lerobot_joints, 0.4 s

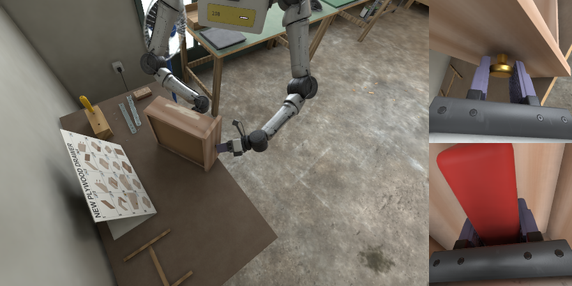R joints 27 24 -75 93 -43 -82 12, 505 -122 915, 92 -29 -27, -24 13 -96, 42. L joints 36 26 -56 71 113 -44 40, 556 61 928, 16 -90 -40, -60 24 -77, 29. Torso joints 501. Base. Camera 1018 81 1700, -53 -6 -85, -18 98 5
{"right_j1.pos": 26.7, "right_j2.pos": 23.5, "right_j3.pos": -74.8, "right_j4.pos": 93.1, "right_j5.pos": -43.3, "right_j6.pos": -82.0, "right_j7.pos": 11.7, "right_grip.pos": 45, "left_j1.pos": 36.0, "left_j2.pos": 26.2, "left_j3.pos": -56.2, "left_j4.pos": 70.6, "left_j5.pos": 113.0, "left_j6.pos": -44.4, "left_j7.pos": 40.0, "left_grip.pos": 31, "t1.pos": 501.2, "forward.pos": 0.0, "left.pos": 0.0, "turn_left.pos": 0.0}

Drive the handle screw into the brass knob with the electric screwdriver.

{"right_j1.pos": 26.8, "right_j2.pos": 23.3, "right_j3.pos": -74.7, "right_j4.pos": 93.0, "right_j5.pos": -43.2, "right_j6.pos": -82.1, "right_j7.pos": 11.3, "right_grip.pos": 34, "left_j1.pos": 36.3, "left_j2.pos": 26.0, "left_j3.pos": -56.8, "left_j4.pos": 70.9, "left_j5.pos": 112.5, "left_j6.pos": -44.3, "left_j7.pos": 40.9, "left_grip.pos": 0, "t1.pos": 501.4, "forward.pos": 0.0, "left.pos": 0.0, "turn_left.pos": 0.0}
